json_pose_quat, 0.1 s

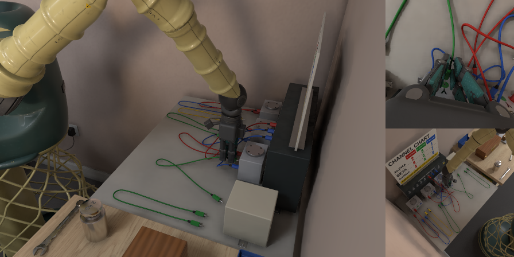R 733 -342 48, 0 0 -100, 60 80 0, 13. Base. Camera 401 -1113 709, 21 81 -55, 97 -26 0
{"arm": {"position": [0.733, -0.342, 0.048], "rotation": [0.002, 0.318, 0.948, 0.000], "gripper": 0.013}, "base": [0.000, 0.000, 0.000]}

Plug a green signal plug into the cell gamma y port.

{"arm": {"position": [0.738, -0.344, 0.048], "gripper": 0.000}}
